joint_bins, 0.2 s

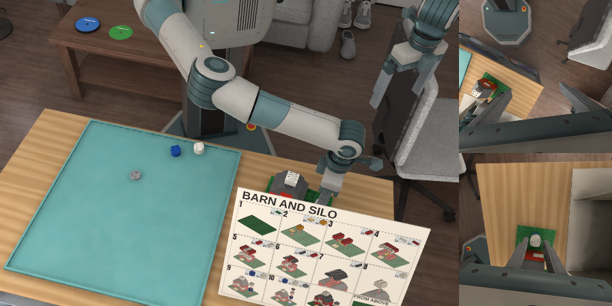R joints 94 -6 -103 56 -79 80 7, 688 116 69, 0 0 -100, 80 -60 0, 40. L joints 114 55 -93 106 108 -102 62, 549 331 288, 0 0 -100, -15 99 0, 128. Torso joints 615. Base. Camera 1213 -349 1064, -58 20 -79, 26 96 6

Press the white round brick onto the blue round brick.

128 128 128 128 128 128 127 19 128 128 128 128 128 128 128 255 128 128 128 128
